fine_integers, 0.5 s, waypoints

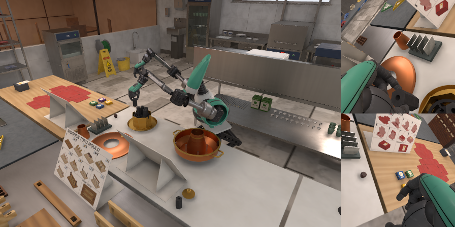R 543 -353 336, 1 0 -100, 98 -17 1, 28, tips 15 17 124, 15 77 125, 7 43 74, -10 40 66, -21 39 60. L 622 -89 253, 1 1 -100, -98 -18 -1, 15, tips 15 -25 124, 15 -65 125, 7 -45 63, -10 -43 56, -22 -42 51. Base. Camera 734 1483 981, -21 -85 -48, -97 25 0
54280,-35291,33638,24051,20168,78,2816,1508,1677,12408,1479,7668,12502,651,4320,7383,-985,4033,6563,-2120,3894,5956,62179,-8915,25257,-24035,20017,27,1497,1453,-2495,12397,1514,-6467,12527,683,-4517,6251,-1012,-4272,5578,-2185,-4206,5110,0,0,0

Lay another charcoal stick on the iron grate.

54186,-34995,33780,24022,20142,42,2883,1515,1704,12405,1478,7622,12499,651,4318,7391,-990,4039,6539,-2092,3904,5875,62111,-8653,25359,-24053,20030,-37,20,1520,-3903,12083,1729,-5051,12121,681,-4469,6276,-1021,-4299,5534,-2146,-4218,5127,337,-780,-300
